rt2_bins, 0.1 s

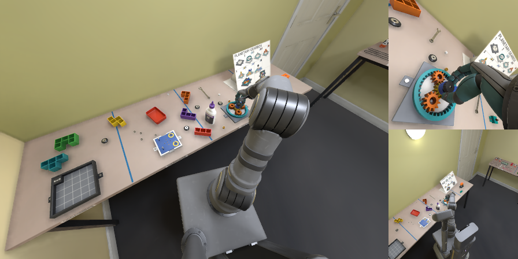R 476 -228 66, -2 -1 -100, 100 -7 -1, 32, tips 13 17 105, 20 62 105, 6 62 105. Base. Camera 9 142 586, 55 -13 -82, -23 -97 0

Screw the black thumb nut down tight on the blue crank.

0 128 128 128 128 128 128 153 128 128 128 128 128 128 128 128 128 128 128 128
